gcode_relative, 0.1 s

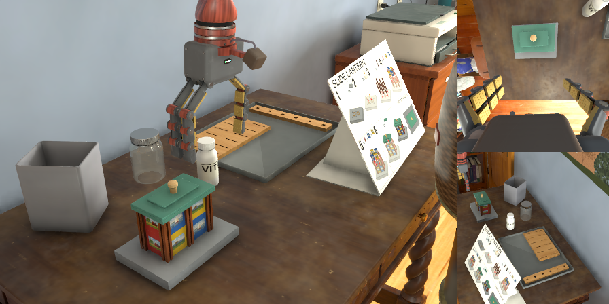R 597 342 267, 5 4 -100, -37 -93 -6, 132. Base. Camera 350 1041 629, 27 -85 -45, -96 -28 -3

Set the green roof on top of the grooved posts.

M2
